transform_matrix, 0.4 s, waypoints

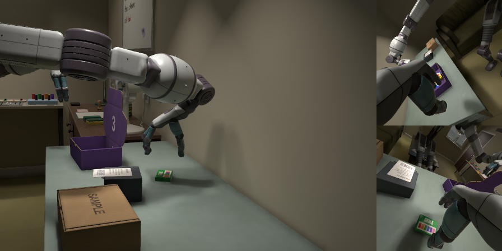R 775 -420 101, 4 3 -100, -62 79 0, 101, tips 21 -3 153, 30 118 155, 6 119 155. L 657 180 239, 13 -4 -99, 31 95 1, 50, tips 21 -23 153, 29 -93 155, 6 -93 154. Base. Camera 10 -1364 416, 67 72 -18, 74 -67 4
right matrix: -0.785 -0.619 0.038 0.775 -0.618 0.786 0.032 -0.420 -0.050 0.002 -0.999 0.101; gripper: 0.101; thumb: 0.021 -0.003 0.153; index: 0.030 0.118 0.155; middle: 0.006 0.119 0.155
left matrix: -0.942 0.312 0.126 0.657 0.310 0.950 -0.036 0.180 -0.131 0.005 -0.991 0.239; gripper: 0.050; thumb: 0.021 -0.023 0.153; index: 0.029 -0.093 0.155; middle: 0.006 -0.093 0.154
base: 0.000 0.000 0.000

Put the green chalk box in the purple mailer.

right matrix: -0.711 -0.703 0.010 0.778 -0.703 0.711 0.005 -0.423 -0.011 -0.003 -1.000 0.047
left matrix: -0.942 0.312 0.126 0.656 0.310 0.950 -0.038 0.179 -0.131 0.004 -0.991 0.239; thumb: 0.021 -0.022 0.153
